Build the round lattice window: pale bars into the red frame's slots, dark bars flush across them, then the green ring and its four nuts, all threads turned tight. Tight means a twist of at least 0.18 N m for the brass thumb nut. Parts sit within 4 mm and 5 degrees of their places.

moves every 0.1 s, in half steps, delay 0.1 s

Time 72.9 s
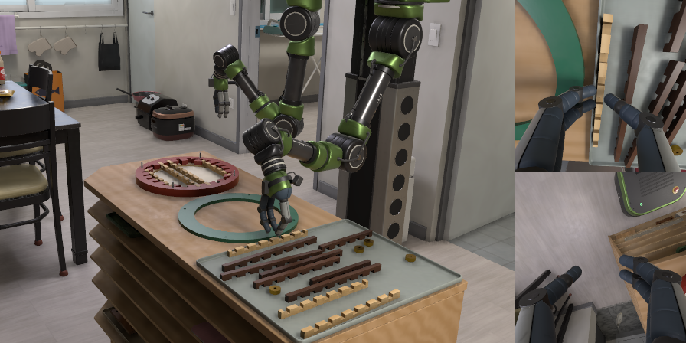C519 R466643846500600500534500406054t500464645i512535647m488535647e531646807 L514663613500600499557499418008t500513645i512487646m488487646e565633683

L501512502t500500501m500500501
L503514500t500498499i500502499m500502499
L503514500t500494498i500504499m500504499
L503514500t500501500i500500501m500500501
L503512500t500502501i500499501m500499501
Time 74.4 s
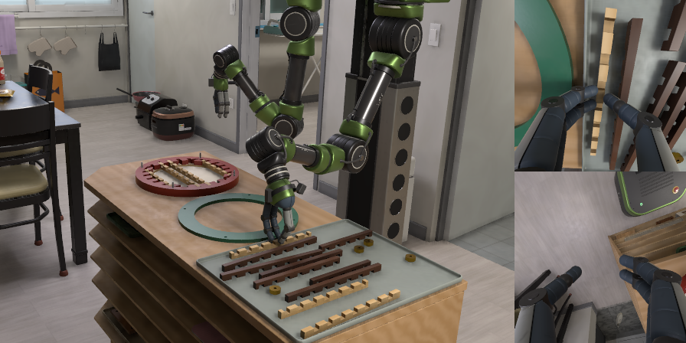C519 R466643846500600500534500406054t500464645i512535647m488535647e531646807 L516668609500600500557500418008t500513645i512488647m488488647e567633682

L504498499
hold
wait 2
L501496502t500504500i500496500m500495500
L501492502m500494500
L501488502i500496500m500495500
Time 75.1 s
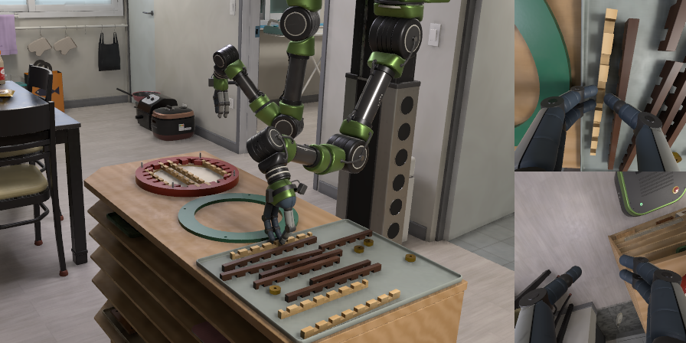C519 R466643846500600500534500406054t500464645i512535647m488535647e531646807 L516667609500600499557500418014t500516646i512485647m488484647e567633682

L501486502m500498500
hold
Lm500501500
L502500499500502500500
L502502499500504500500
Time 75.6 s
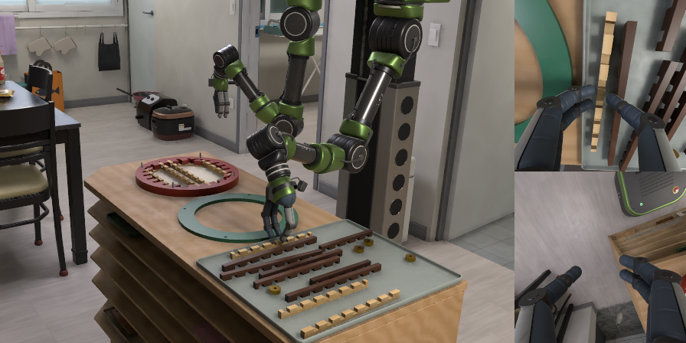C519 R466643846500600500534500406054t500464645i512535647m488535647e531646807 L516666609500600499557499418016t500517646i512484647m488483647e566633681

L502510499
L501514502
L501516502
L501512502
hold
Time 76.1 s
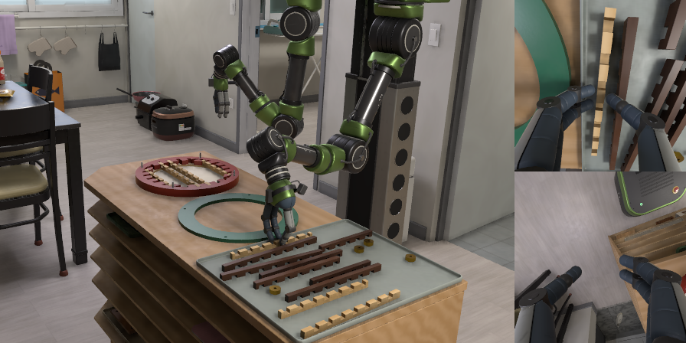C519 R466643846500600500534500406054t500464645i512535647m488535647e531646807 L516668609500600500556499417016t500517646i512484647m488484647e567633682

L501504502
hold
hold
hold
L502500499t500496500i500504500m500504500
L502502499t500495500i500505500m500505500
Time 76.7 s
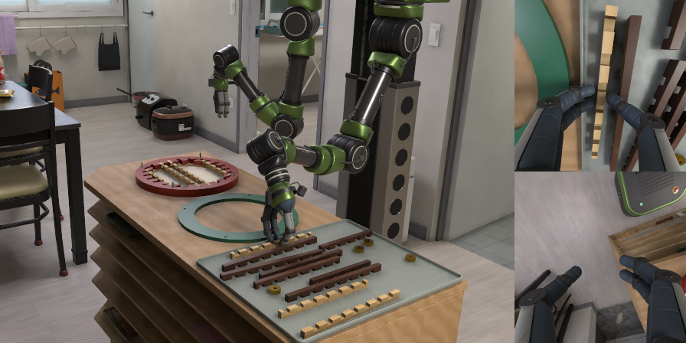C519 R466643846500600500534500406054t500464645i512535647m488535647e531646807 L516669609500600500556499417015t500517646i512484647m488484647e567633682

Lt500495500i500505500m500505500
Lt500495500i500505500m500505500
Lt500497499i500502499m500502499
Lt500493496i500505497m500506497
L503494500t500489494i500509496m500509496
L503486500m500509496
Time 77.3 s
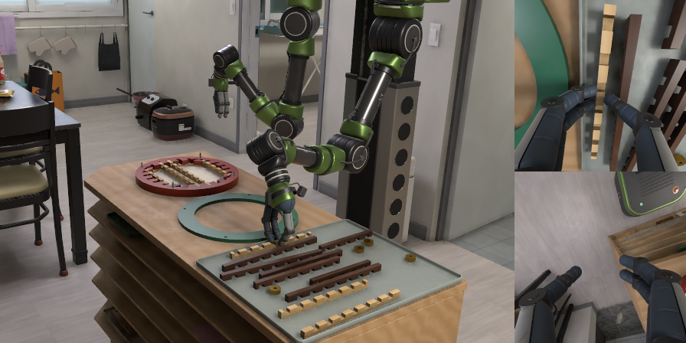C519 R466643846500600500534500406054t500464645i512535647m488535647e531646807 L516669609500600500556500417007t500512645i512488646m488488647e567633682

L501470502
L500454503500502500500
L490440516501506502500
L477436535501514502500
L451440569501528502500
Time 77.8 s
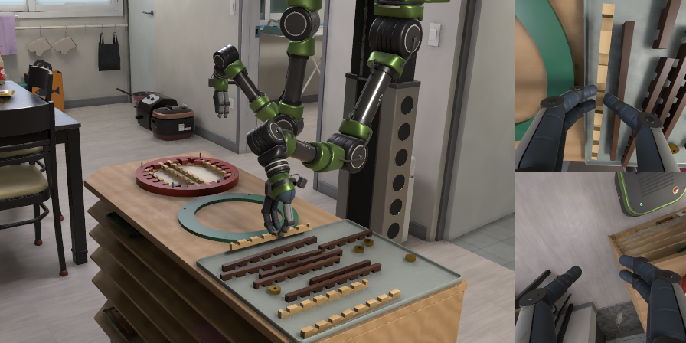C519 R466643846500600500534500406054t500464645i512535647m488535647e531646807 L514659612499600500552500415007t500512644i512488646m488488646e566632681

L426450602502540499500
L408466628503550500500
L397478642503556500500
L394488647503558500500
L392494649503558500500
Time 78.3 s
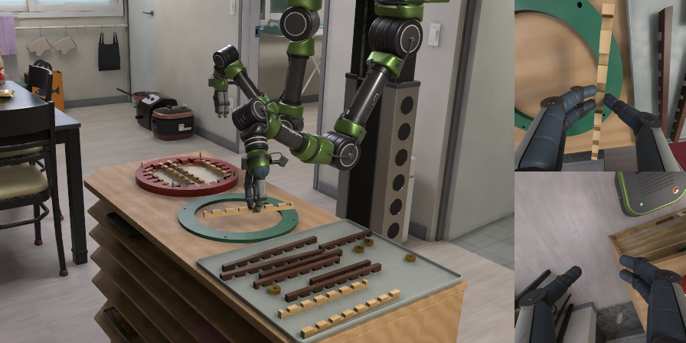C519 R466643846500600500534500406054t500464645i512535647m488535647e531646807 L495654638500600501519501402007t500512644i512488646m488488646e561633691

L392496649503558500500
L392498649504558502500
L392498649504560502500
L394498647504560502500
L394500647503560500500
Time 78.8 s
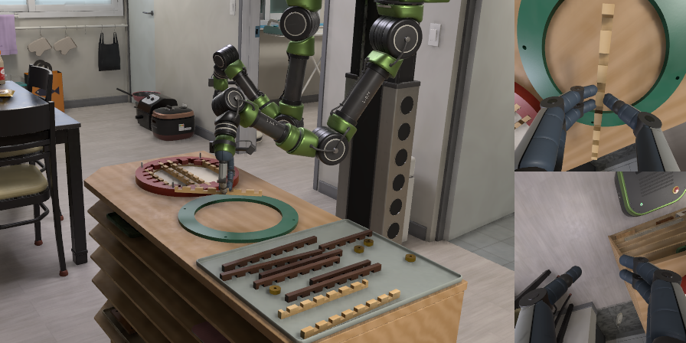C519 R466643846500600500534500406054t500464645i512535647m488535647e531646807 L475654664501600502482503402007t500512644i512488646m488488646e554632702

L392498649503558500500
L393498650503558500500
L392498649503558500500
L392498649504558502500i500510496m500509496
L394498647503558500500
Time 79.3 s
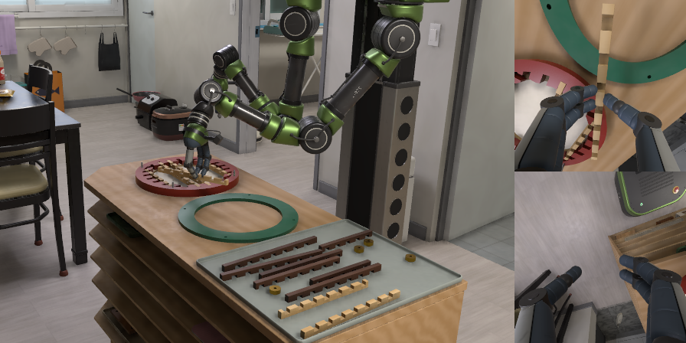C519 R466643846500600500534500406054t500464645i512535647m488535647e531646807 L451654697503600503442505419007t500512644i512488646m488488646e543625712

L395502643503558500500
L402510636503554500500
L421524609503544500500
L444536580503532503500
L470544545503518503500
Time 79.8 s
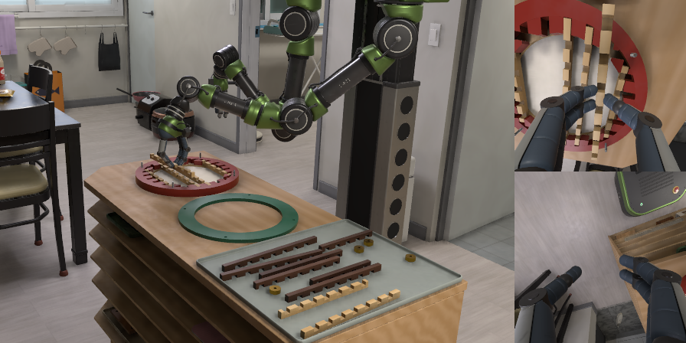C519 R466644846500600500534500406054t500464645i512535647m488535647e531646807 L435657720506600503420506440007t500512644i512488646m488488646e531614721

L487544519
L498532504
hold
L502506499
hold
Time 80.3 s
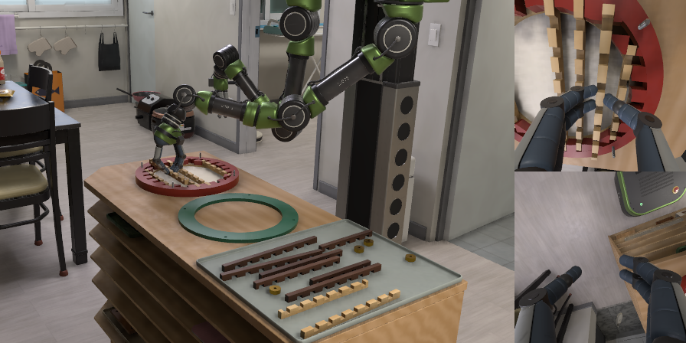C519 R466643846500600500534500406054t500464645i512535647m488535647e531646807 L433663722504600503418506443007t500512644i512488646m488488646e531613722

hold
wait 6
L504498499t500491497
hold
hold
hold
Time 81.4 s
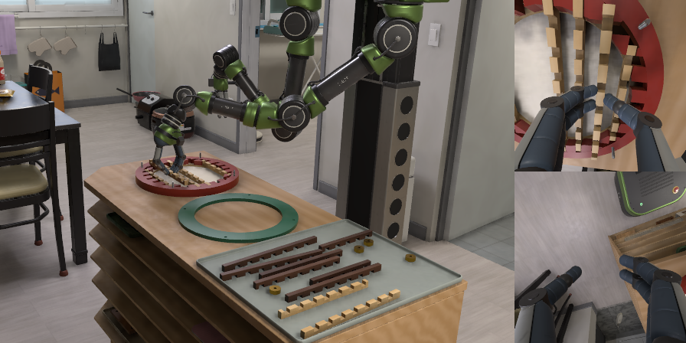C519 R466643846500600500534500406054t500464645i512535647m488535647e531646807 L433663722504600503418506443007t500513645i512488646m488488646e531614722

hold
L504498499500502497500
L504500499501502494500
L504502499
L503506500
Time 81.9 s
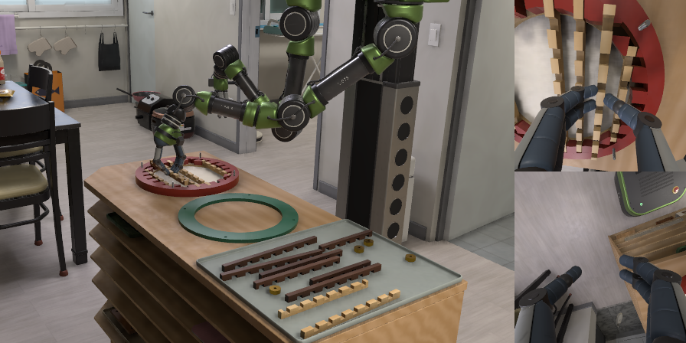C519 R466643846500600500534500406054t500464645i512535647m488535647e531646807 L433664722507600503418508444007t500513645i512488646m488488646e530613722

L503508500
L503510500
L503512500
L503512500
L503512500
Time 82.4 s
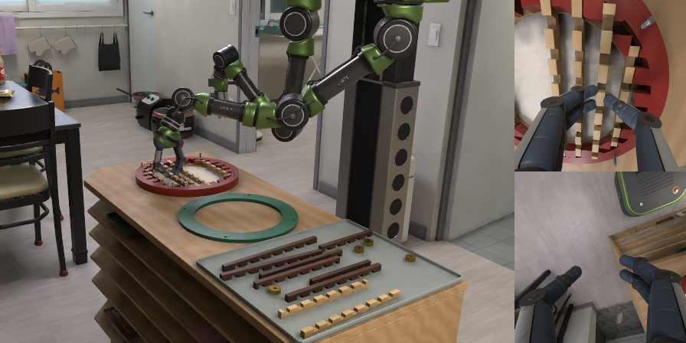C519 R466643846500600500534500406054t500464645i512535647m488535647e531646807 L433666722507600503418508444007t500513645i512488646m488488646e530613722

L503510500
L504510499
L504510499
L504508499
hold
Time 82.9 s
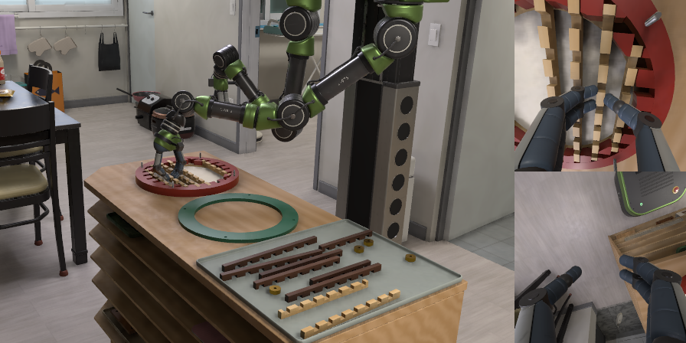C519 R466643846500600500534500406054t500464645i512535647m488535647e531646807 L433668722507600503418508444007t500513645i512488646m488488646e530613722

hold
hold
Lt500495498i500505498m500504498
L503498500t500499500i500501500m500500501
Lt500502500i500498500m500498500
L502496499t500503500i500497500m500497500
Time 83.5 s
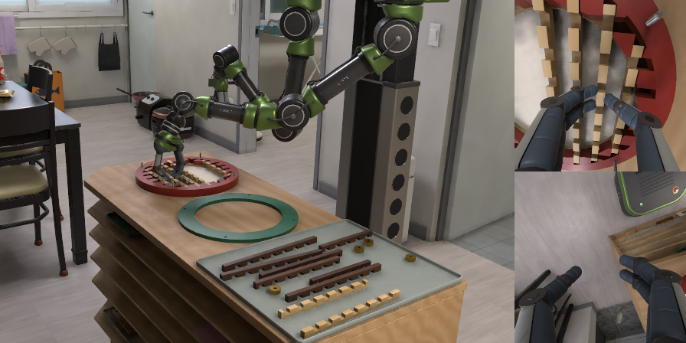C519 R466643846500600500534500406054t500464645i512535647m488535647e531646807 L433668722507600503418508444009t500513645i512487646m488487647e530613722

L502484499
L502470499
L503452500t500501500i500499500
L503440500t500501500i500499500m500499500
L503438500
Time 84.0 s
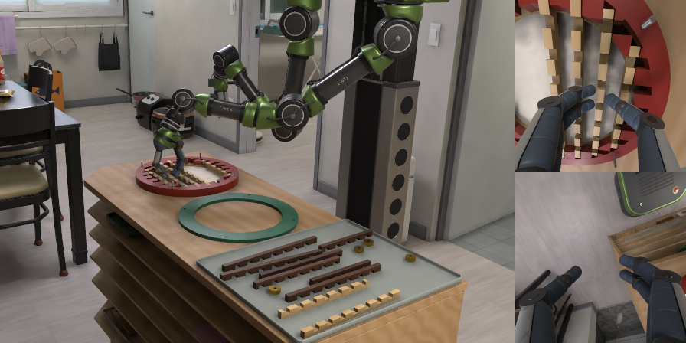C519 R466643846500600500534500406054t500464645i512535647m488535647e531646807 L433664722507600503418508444014t500516645i512485646m488485646e530613722

L503446500t500501500
L504464499i500499500
hold
hold
L502496499
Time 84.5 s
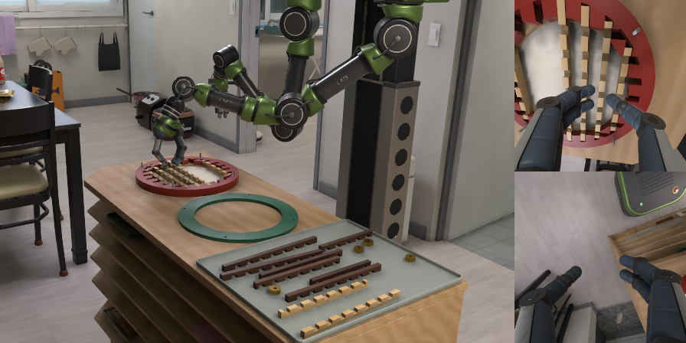C519 R466643846500600500534500406054t500464645i512535647m488535647e531646807 L433656722507600503418508444016t500517645i512484646m488484646e529612722

hold
hold
L503498500 B500505500
B500516500
B500532500
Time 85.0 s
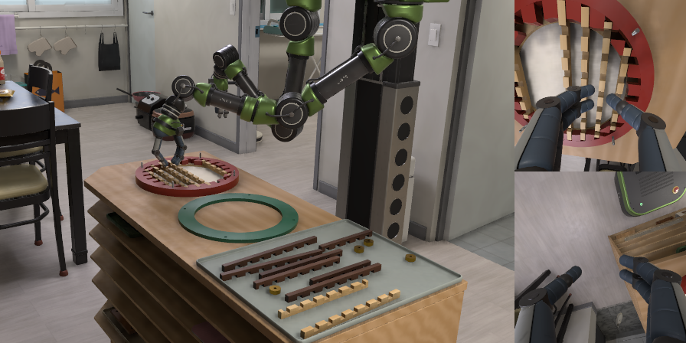C519 R466644845500600499534499406054t500464645i512535647m488535647e533646805 L433656721507600503418508444016t500517645i512484646m488484646e530612720

B500545500
B500553500
B500553501
B500546501
B501533500
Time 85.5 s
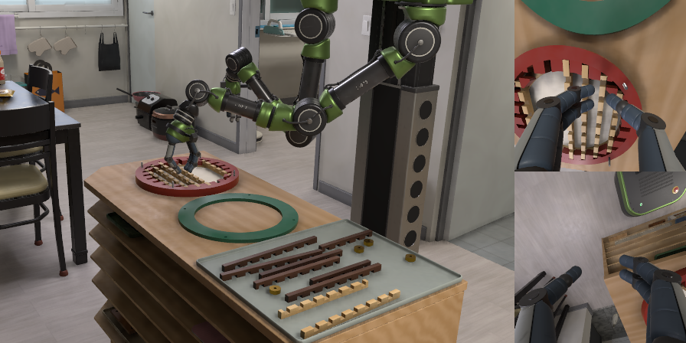C519 R481643823500600500534500406054t500464645i512535647m488535647e547646784 L449655700507600504418508444016t500517645i512484646m488484646e545612699

B501515500
hold
hold
hold
hold
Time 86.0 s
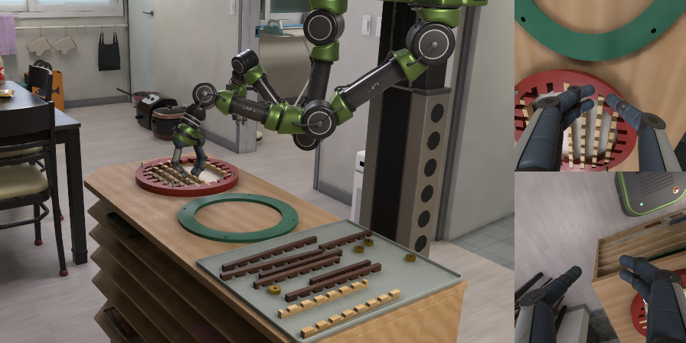C519 R483644820500600500534499406054t500464645i512535647m488535647e549646782 L451656697507600503418508444016t500517645i512484646m488484646e547611696

hold
hold
hold
hold
hold
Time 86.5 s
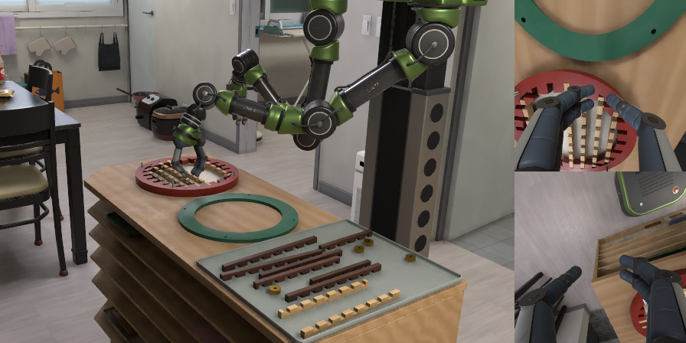C519 R484643819500600500534500406054t500464645i512535647m488535647e549646781 L451656696507600503418508444016t500517645i512484646m488484646e547611696

hold
hold
hold
hold
L511496485500496500500
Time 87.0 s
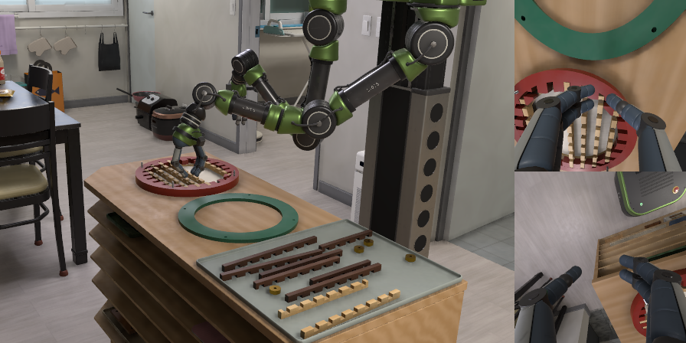C519 R484643820500600500534500406054t500464645i512535647m488535647e549646781 L451656696507600503418508444016t500517645i512484646m488484646e547612696

L523494468500490500500
L545496432498480501500
L564496398498470501500
L582498370500462503500
L589498357500456503500
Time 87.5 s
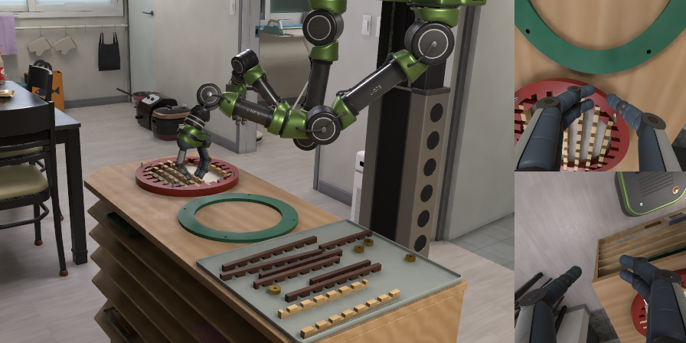C519 R484643820500600500534500406054t500464645i512535647m488535647e549646781 L459655682506600504426507433016t500517645i512484646m488484646e554619690

L595498351498454501500
L595498351498454501500
L597498350497454500500
L595498349497454500500
L595500349497454500500
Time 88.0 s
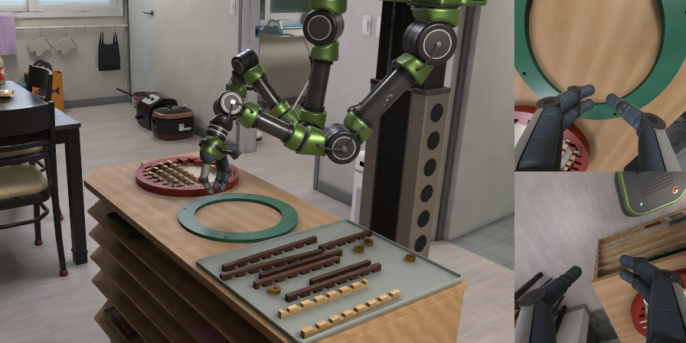C519 R484643820500600500534500406054t500464645i512535647m488535647e549646781 L476655655503600505448506415016t500517645i512484646m488484646e565628679

L595498349497454500500
L595500349497454500500
L595498349497454500500
L595500349497454500500
L595498349497454500500
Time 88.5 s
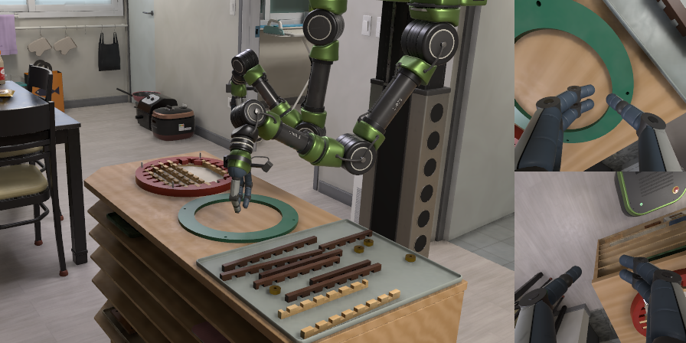C519 R484643820500600500534500406054t500464645i512535647m488535647e549646781 L496655621501600504481504402016t500517645i512484646m488484646e572631668

L597498350497454500500
L597498350497454500500
L595498349497454500500
L594498350497454500500
L594500350497454500500
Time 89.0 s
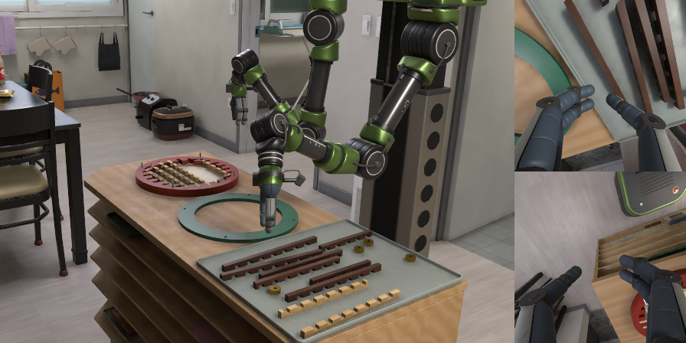C519 R484643820500600500534500406054t500464645i512535647m488535647e549646781 L512655594500600503510503401016t500517645i512484646m488484646e577629656

L594498350496454501500
L597498350494454499500
L595498351496454498500
L592500357496456498500
L585502365497458500500
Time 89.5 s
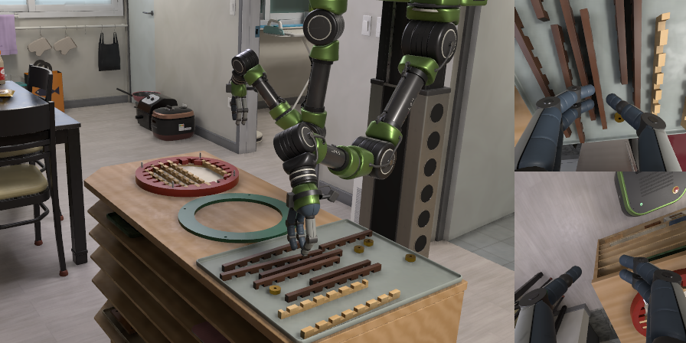C519 R484643819500600500534500406054t500464645i512535647m488535647e549646781 L532655561500600501543501410016t500517645i512484646m488484646e579621640

L569504391497468500500
L550506422497476500500
L530506457
L516504482
L506502495
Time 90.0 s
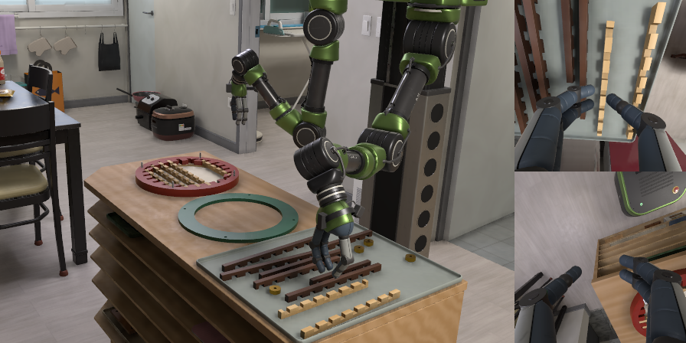C519 R484643819500600500534500406054t500464645i512535647m488535647e549646781 L542656545500600500557501418016t500517645i512484646m488484646e580614630

L503502500
L501502502
hold
hold
hold
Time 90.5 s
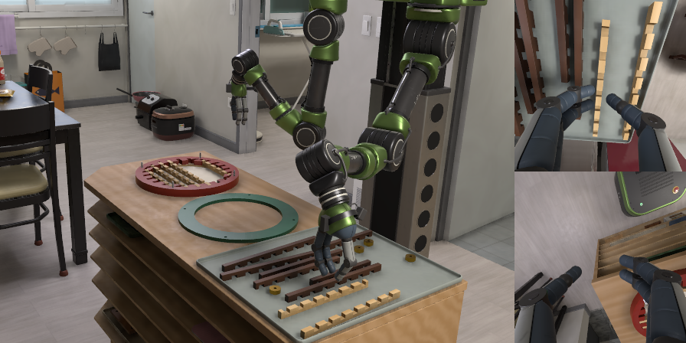C519 R484643819500600500534500406054t500464645i512535647m488535647e549646781 L542657545500600500558500418016t500517645i512484646m488484646e580614630

hold
hold
hold
L498498504
hold
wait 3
